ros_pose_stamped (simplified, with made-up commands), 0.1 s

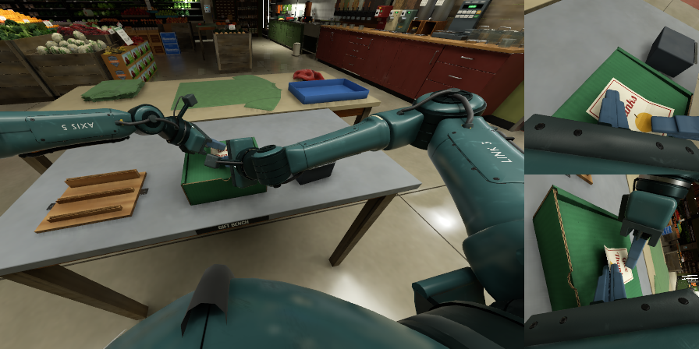R 507 -3 107, 78 41 -48, 52 0 85, 0. L 585 6 106, 33 -69 -64, -90 -43 0, 0. Base. Head -13 43. Camera 110 -18 415, 71 -16 -69, -22 -98 0
right_pose: {position: {x: 0.5070, y: -0.0033, z: 0.1074}, orientation: {x: 0.531, y: 0.676, z: 0.468, w: 0.207}}
right_gripper: {position: 0.0005}
left_pose: {position: {x: 0.5854, y: 0.0058, z: 0.1056}, orientation: {x: 0.767, y: -0.482, z: 0.358, w: 0.227}}
left_gripper: {position: 0.0000}
base: {forward: 0.0000, left: 0.0000, turn_left: 0.000}
head: {pan: -0.223, tilt: 0.755}

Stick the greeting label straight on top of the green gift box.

right_pose: {position: {x: 0.5061, y: -0.0030, z: 0.1075}, orientation: {x: 0.531, y: 0.676, z: 0.468, w: 0.206}}
right_gripper: {position: 0.0040}
left_pose: {position: {x: 0.5854, y: 0.0058, z: 0.0996}, orientation: {x: 0.767, y: -0.482, z: 0.358, w: 0.227}}
base: {forward: 0.0001, left: 0.0001, turn_left: 0.000}
